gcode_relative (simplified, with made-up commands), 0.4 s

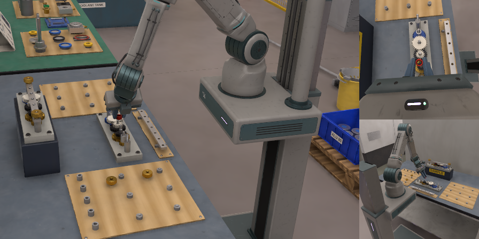R 485 -6 102, 3 -57 -82, -100 -6 0, 19. Base. Camera 768 1485 870, -28 -84 -46, -96 29 5

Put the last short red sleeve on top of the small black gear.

G91 G1 X-2.9 Y6.9 Z-7.3 A-0.5 B-0.1 C0.0 S0.4
